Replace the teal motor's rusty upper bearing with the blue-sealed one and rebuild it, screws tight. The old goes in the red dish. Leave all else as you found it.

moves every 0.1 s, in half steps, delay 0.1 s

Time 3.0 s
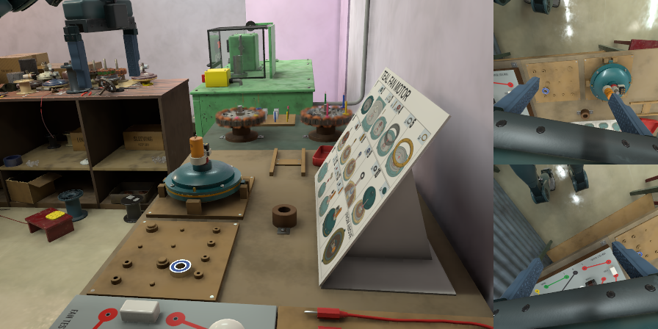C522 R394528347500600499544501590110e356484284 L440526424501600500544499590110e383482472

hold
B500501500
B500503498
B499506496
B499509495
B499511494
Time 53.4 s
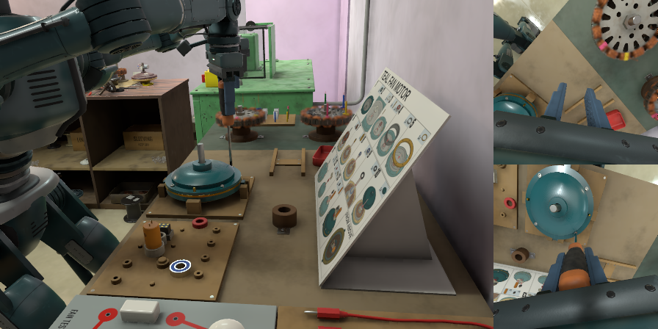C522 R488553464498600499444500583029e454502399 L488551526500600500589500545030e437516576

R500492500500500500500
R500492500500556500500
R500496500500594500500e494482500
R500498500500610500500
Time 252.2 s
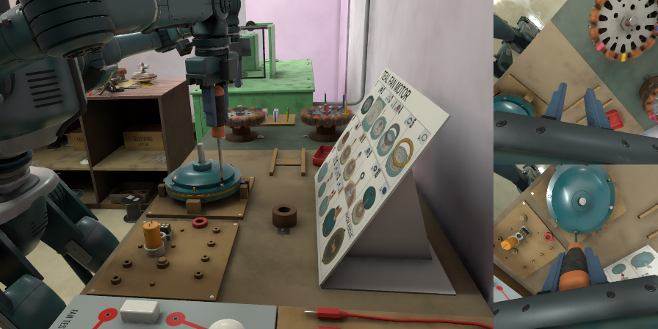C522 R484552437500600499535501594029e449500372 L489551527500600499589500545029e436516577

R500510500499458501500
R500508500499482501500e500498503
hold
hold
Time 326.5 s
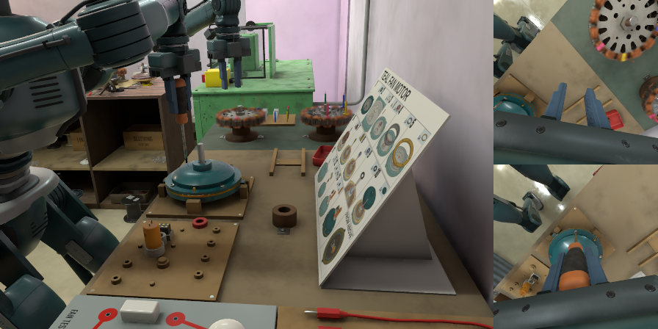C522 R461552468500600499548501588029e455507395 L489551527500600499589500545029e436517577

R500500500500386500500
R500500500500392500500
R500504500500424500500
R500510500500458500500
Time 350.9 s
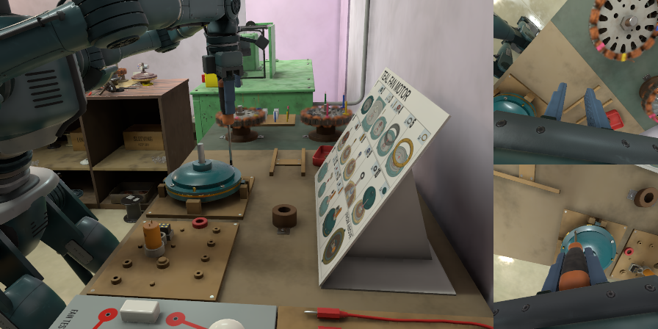C522 R488553464500600499514499401029e452498399 L488551527500600499589500545029e436517577

R500504500500610500500
R500504500499608499500
R501504501499608499500
R501504501500608500500
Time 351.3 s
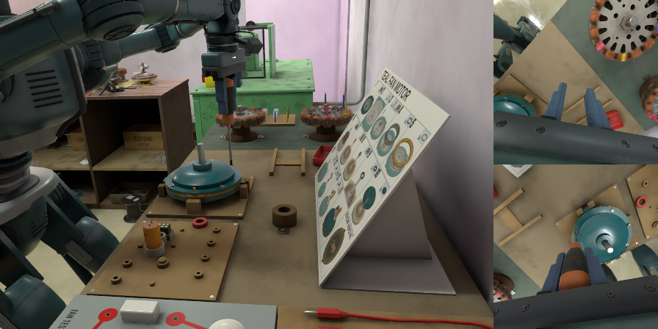C522 R488553464500600499438499421029e451495400 L488551527500600499589500545029e436517577

R501504499500608500500e492476509
R501504499500608500500
R500504500499608499500
R501502501499600499500
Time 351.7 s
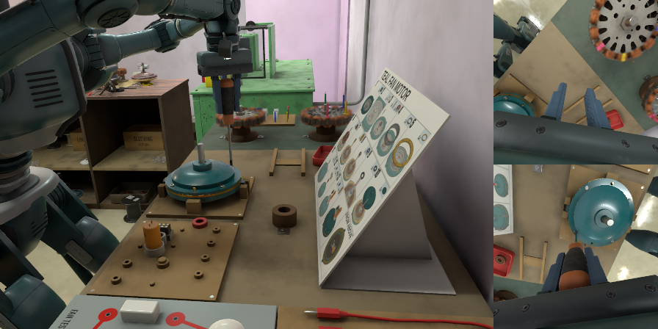C522 R488553464500600500401500489029e449490401 L488551527500600499589500545029e436516577

R501498501
R501494499500500500500
R501492499500446500500
R500494500500408500500
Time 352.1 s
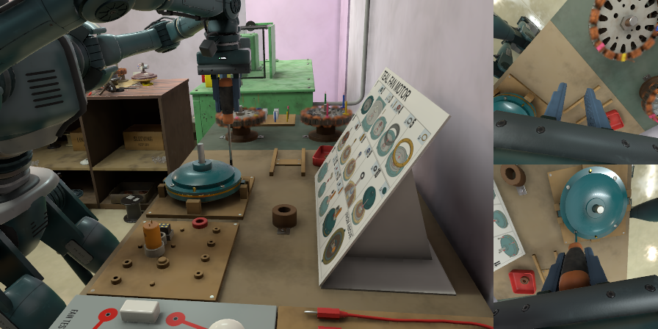C522 R488552464500600499401500487029e449490401 L489551527500600499589500545029e436516577

R500498500500390500500
R500500500500388500500
R500500500500386500500
R500500500500386500500
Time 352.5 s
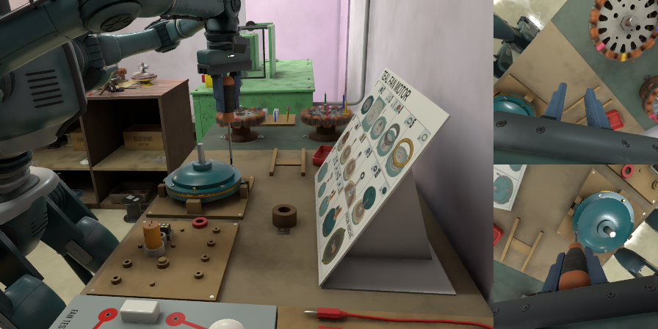C522 R488552464500600499443499418029e451494400 L489551527500600499589500545029e436516577

R500500500500386500500
R500500500501388501500
R500500500501388501500
R500500500501386499500
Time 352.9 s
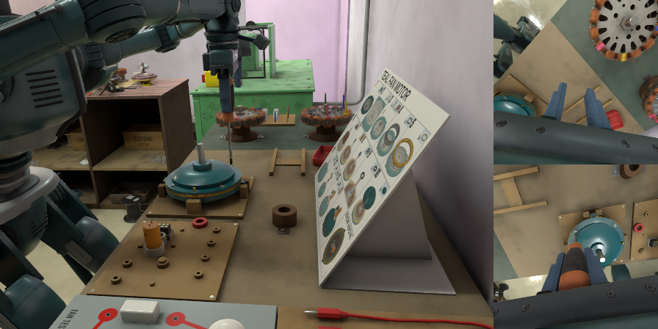C522 R488552464500600499522499403029e452498399 L489551527500600499589500545029e436516577

R500500500501386499500
R500500500500386500500
R500500500500388500500
R500500500500386500500
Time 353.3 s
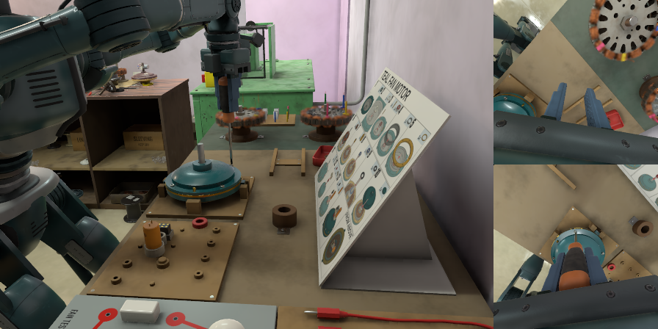C522 R488552464500600499582500443029e453501399 L489551527500600499589500545029e436516577

R500500500500386500500
R500500500500386500500
R499500501500386500500
R500500500500388500500
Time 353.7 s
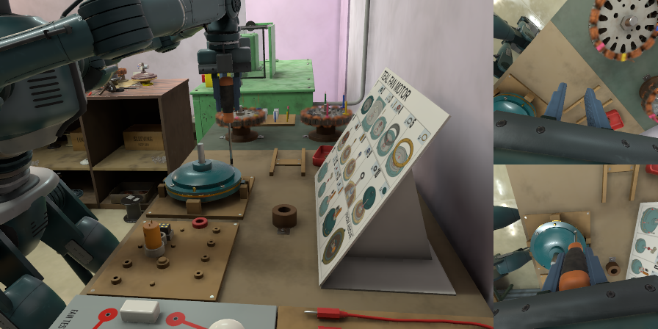C522 R488552464500600499597500523029e454504399 L489551527500600499589500545029e436516577

R500498500501388501500
R500500500501386501500
R500500500500386500500
R500500500500392500500
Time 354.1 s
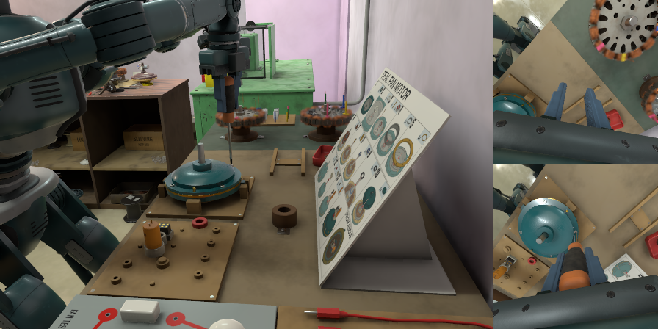C522 R488552464500600499539501592029e454506399 L489551527500600499589500545029e436516577

R500506500500422500500
R500510500500458500500
R500508500500484500500
hold
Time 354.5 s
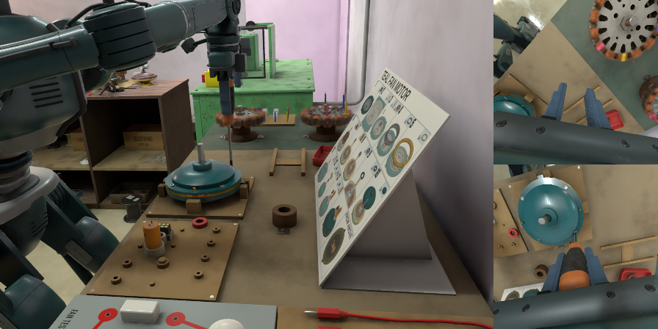C522 R488553464500600499512501599029e455507399 L488551527500600499589500545029e436516577

hold
R500504500500546500500
R500504500499594499500
R500504500499614499500
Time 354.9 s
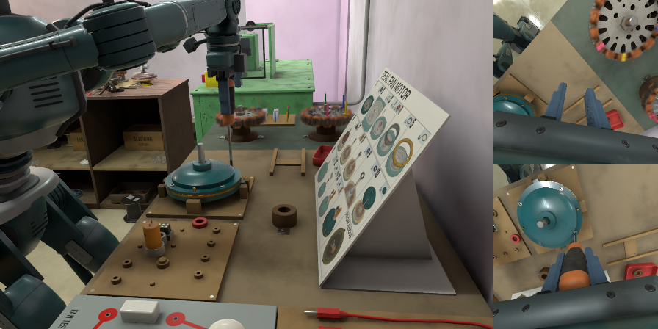C522 R488553464500600499542501591029e455507399 L488551527500600499589500545029e436516577

R500504500500616500500
R500504500500616500500
R501504501500616500500e497488500
R501504501499616501500
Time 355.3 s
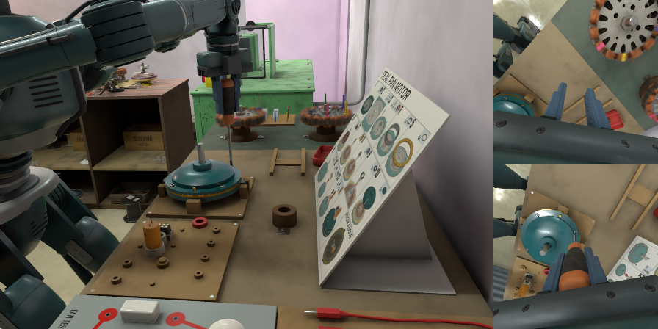C522 R488553464500600499596501529029e454505399 L489551527500600499589500545029e436516577

R501504501500616500500
R500504500499616499500
R500504500499616499500
R500504500500616500500
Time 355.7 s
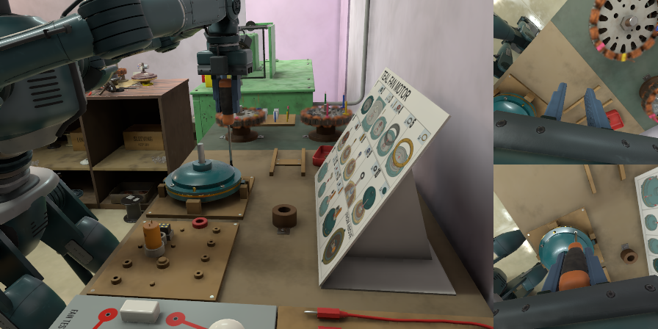C522 R488553464499600499580500440029e454502399 L488551527500600499589500545029e436516577

R500504500500616500500
R501504501500616500500e494480503
R501504501499616499500
R501504501499616499500
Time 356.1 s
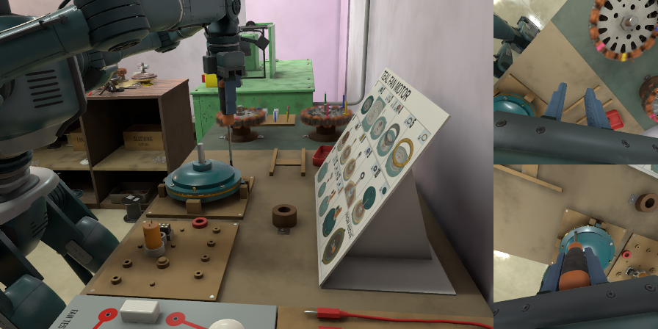C522 R488553464500600499509499400029e453499399 L488551527500600499589500545029e436517577

R500504500499616499500
R500504500500616500500
R500504500500616500500
R501504501499616499500
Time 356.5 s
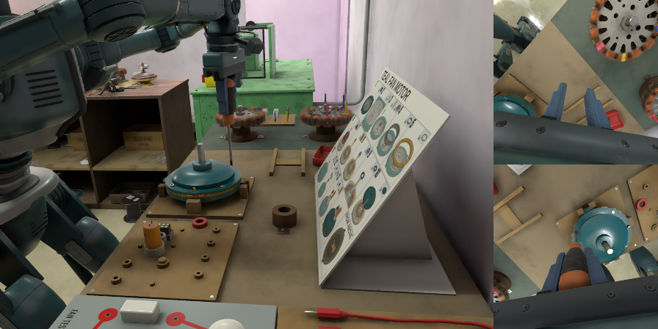C522 R488553464500600499432499427029e452495400 L488551527500600499589500545029e436517577

R501504501499616499500
R500504500500616500500
R501502499500606500500
R500498500500560500500
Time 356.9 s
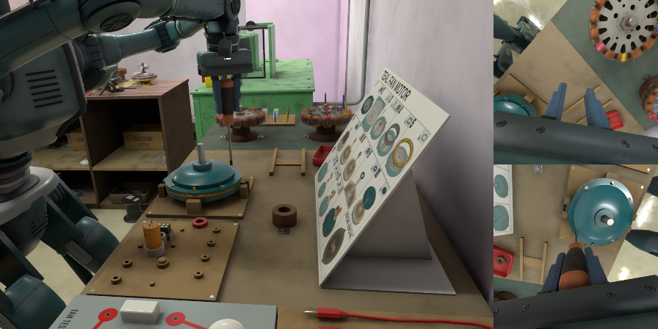C522 R488553464500600499401500488029e450492401 L489551527500600499589500545029e436517577

R500494500500504500500
R500492500500446500500
R500494500500408500500
R500498500500390500500
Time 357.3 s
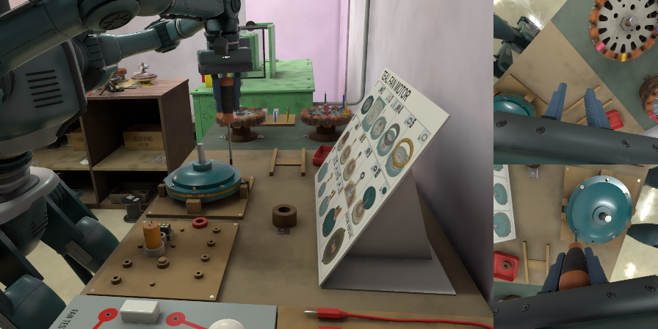C522 R488552464500600499413499451029e451493401 L489551527500600499589500545029e436517577

R500500500501386499500
R501500499501386499500
R500500500500388500500
R500500500500388500500
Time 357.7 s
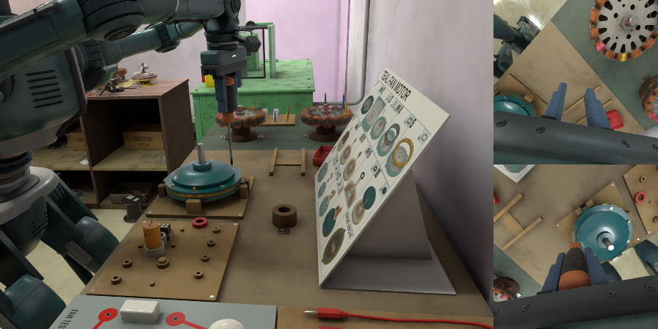C522 R488552464500600499468499405029e452497399 L489551527500600499589500545029e436517577

R500500500500388500500
R500500500500386500500
R500500500500386500500
R501500501500386500500
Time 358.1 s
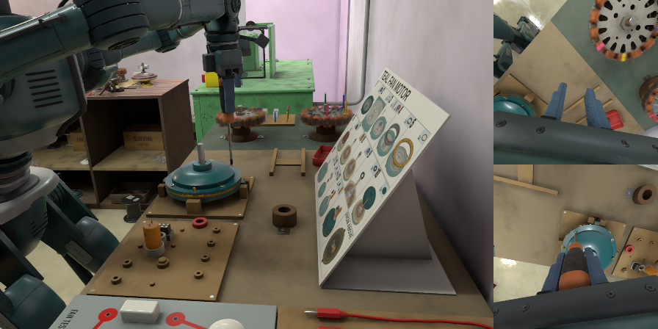C522 R488552464500600499549499413029e453500399 L489551527500600499589500545029e436517577

R500500500500386500500
R500500500501386501500
R500500500501388501500
R500500500500386500500
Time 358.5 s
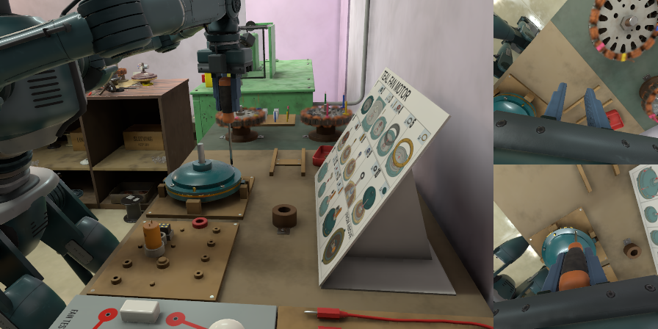C522 R488552464499600499597500478029e454503399 L489551527500600499589500545029e436517577

R500500500500386500500
R500498500500386500500
R499500499500388500500
R500500500500386500500
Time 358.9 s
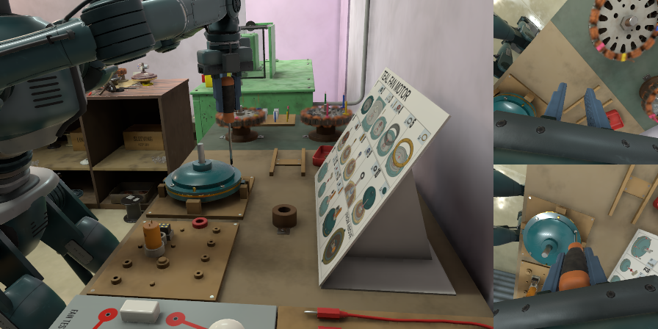C522 R488552464500600499576501565029e454505399 L489551527500600499589500545029e436517577

R500500500501386501500
R500500500501386501500
R500500500500394500500
R500506500500424500500
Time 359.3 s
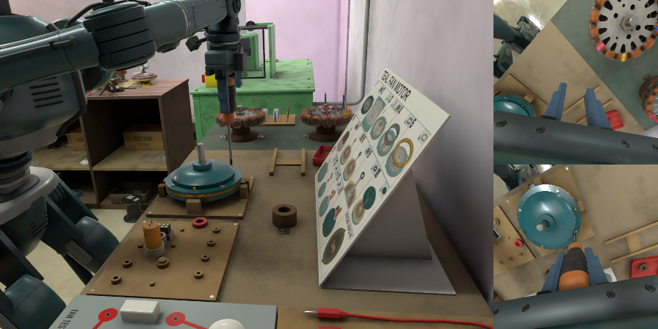C522 R488552464500600499507501600029e455507399 L489551527500600499589500545029e436517577

R500510500500458500500
R500508500500482500500
hold
hold
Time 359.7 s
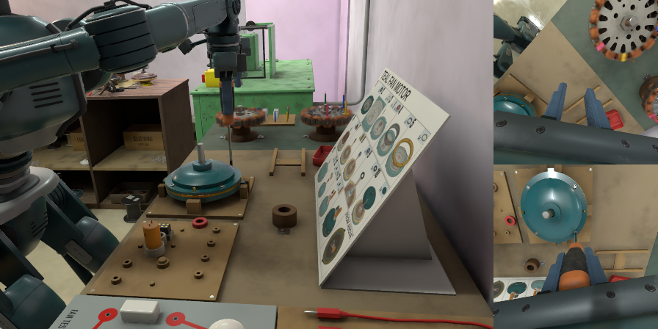C522 R488553464500600499494501600029e455508399 L488551527500600499589500545029e436516577

R500504500500548500500
R500504500500594500500
R500504500500614500500
R500504500500614500500
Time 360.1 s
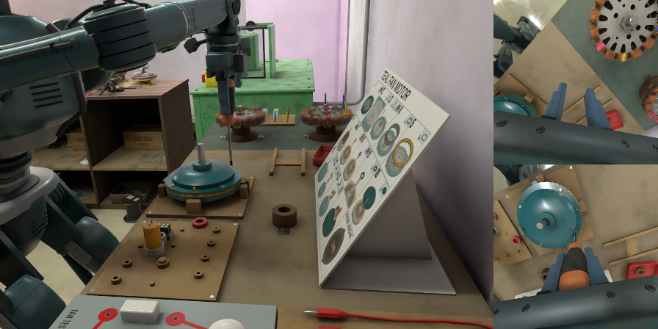C522 R488553464500600499545501589029e455507399 L488551527500600499589500545029e436517577

R500504500500616500500e499484501
R500504500500616500500
R500504500500616500500
R501504501500616500500
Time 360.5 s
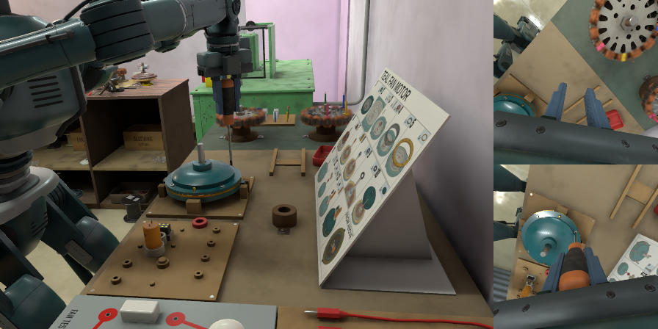C522 R488553464500600499599500516029e454504398 L488551527500600499589500545029e436516577

R501504501499616501500
R501504501500616500500
R500504500499616499500
R500504500499616499500
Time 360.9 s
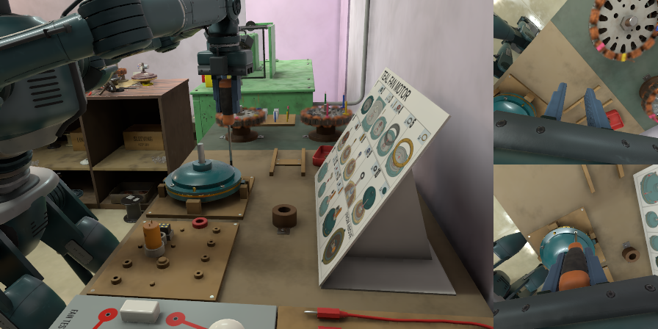C522 R488553464499600499578500437029e454502399 L488551527500600499589500545029e436516577

R501504501499616499500
R501504501500616500500
R501504501500614500500
R500504500499616499500
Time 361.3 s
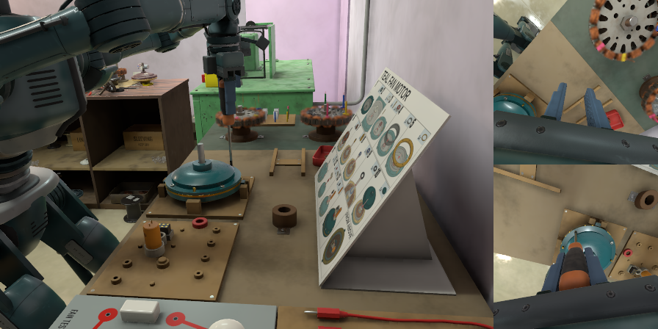C522 R488553464499600499516499401029e453500399 L488551527500600499589500545029e436516577

R500504500499616499500
R500504500499616499500
R501504501500616500500
R501504501500616500500
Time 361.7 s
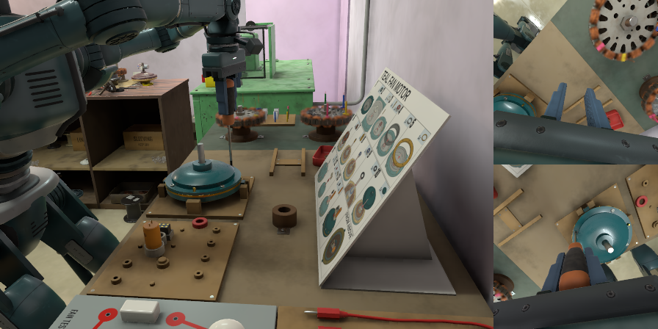C522 R488553464500600499437499422029e452497400 L488551527500600499589500545029e436516577

R501504501499616499500e492478506
R500502500499606499500
R500498500
R500494500500502500500
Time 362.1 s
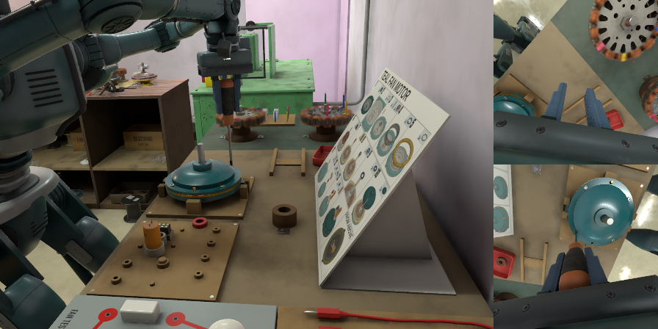C522 R488553464500600499403499478029e451493401 L489551527500600499589500545029e436516577

R500492500500446500500
R500494500501408499500
R501498499500390500500
R501500499500386500500
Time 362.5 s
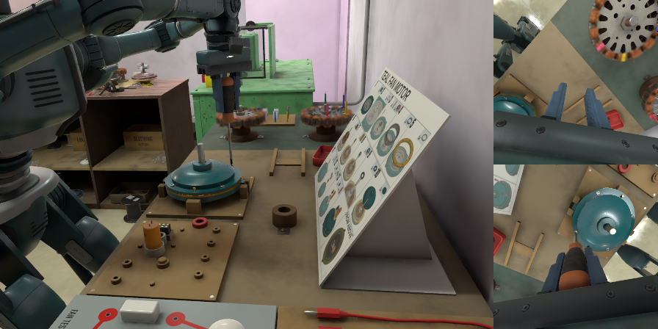C522 R488552464500600499430499429029e452495400 L489551527500600499589500545029e436516577

R501500501501386501500
R500500500501388501500
R500500500500388500500
R500500500501386499500
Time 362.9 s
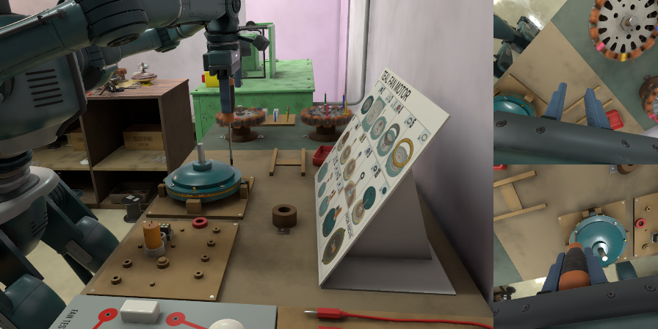C522 R488552464500600499505499400029e453499399 L489551527500600499589500545029e436516577

R499500501501386499500
R500500500500386500500
R500500500500386500500
R500500500500386500500
